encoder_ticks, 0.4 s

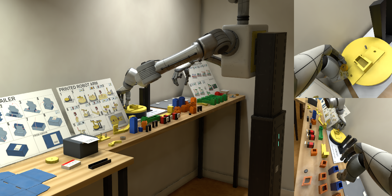R joints 30 51 -37 133 51 -74 20, 527 -156 192, 0 0 -100, 67 75 0, 43, tips 14 21 134, 26 80 135, 7 80 135, -11 43 71. L joints 47 53 -66 98 36 -51 53, 701 243 86, -1 2 -100, -97 24 1, 24, tips 15 -31 134, 26 -72 135, 7 -71 134, -11 -45 63. Torso joints 803. Base. Camera -759 2057 604, 57 -80 -20, -82 -58 0
2386,2624,1623,3566,2625,1202,2280,43,14,21,134,26,80,135,7,80,135,-11,43,71,2581,2647,1297,3159,2459,1463,2648,24,15,-31,134,26,-72,135,7,-71,134,-11,-45,63,803,0,0,2048

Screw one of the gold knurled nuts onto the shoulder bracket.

2386,2624,1623,3567,2624,1201,2281,43,14,21,134,26,80,135,7,81,135,-11,43,71,2645,2693,1232,3130,2695,1625,2328,5,16,-42,131,25,-66,134,7,-67,134,-11,-44,68,803,0,0,2048
